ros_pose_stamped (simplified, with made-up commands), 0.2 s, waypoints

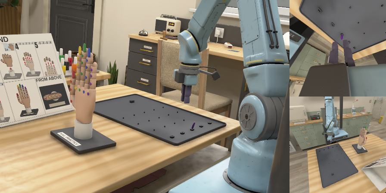R 406 -171 119, -2 0 -100, 87 -50 -2, 13. Base. Camera -269 901 466, 60 -75 -27, -76 -64 10
pose: {position: {x: 0.4056, y: -0.1706, z: 0.1195}, orientation: {x: -0.865, y: -0.501, z: 0.011, w: 0.004}}
gripper: {position: 0.0130}
base: {forward: 0.0000, left: 0.0000, turn_left: 0.000}

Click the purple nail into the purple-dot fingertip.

pose: {position: {x: 0.3827, y: -0.2098, z: 0.0842}, orientation: {x: -0.723, y: -0.691, z: 0.004, w: 0.001}}
base: {forward: 0.0000, left: 0.0002, turn_left: 0.000}
